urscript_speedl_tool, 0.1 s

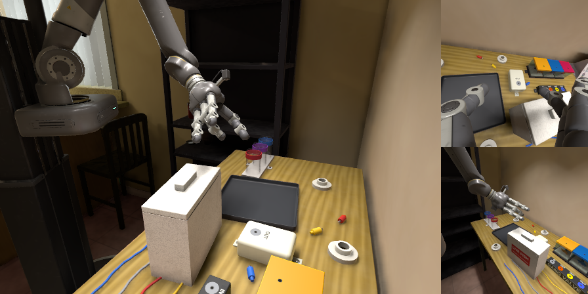R 28 207 665, 54 62 -58, -55 -26 -79, 103, tips 0 -65 176, 30 120 161, 0 62 178, -30 120 161. Base. Camera 478, 0 35 94, 100 1 0

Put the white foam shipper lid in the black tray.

speedl(in_tool([-0.033, 0.249, 0.055, 0.49, -0.57, -0.06]), a=5)
rq_move(82)
set_thumb([0.000, 0.000, 0.000])
set_index([0.000, 0.000, 0.000])
set_middle([0.000, 0.000, 0.000])
set_ring([0.000, 0.000, 0.000])
set_base([0.000, 0.000, 0.00])
